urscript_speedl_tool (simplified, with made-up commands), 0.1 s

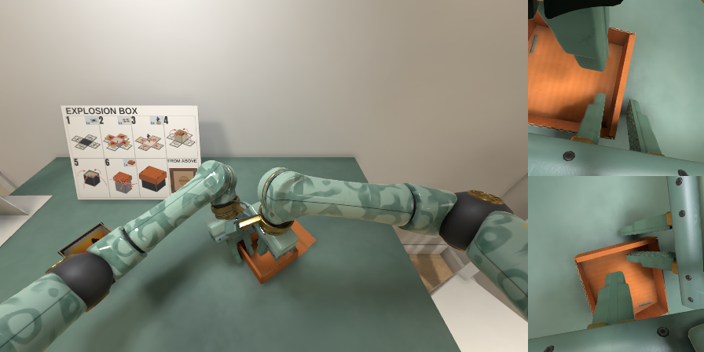R -3 456 255, -19 98 6, -57 -16 81, 0. L -52 502 270, 27 89 -38, -81 -1 -58, 26. Base. Camera 1326, 0 66 75, 100 0 0

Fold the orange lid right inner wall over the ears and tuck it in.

right: speedl(in_tool([-0.201, 0.046, -0.014, 0.42, -0.35, 0.01]), a=5)
right: rq_move(254)
left: speedl(in_tool([0.026, 0.001, 0.006, 0.00, -0.58, -0.01]), a=5)
left: rq_move(194)
set_base([0.000, 0.000, 0.00])
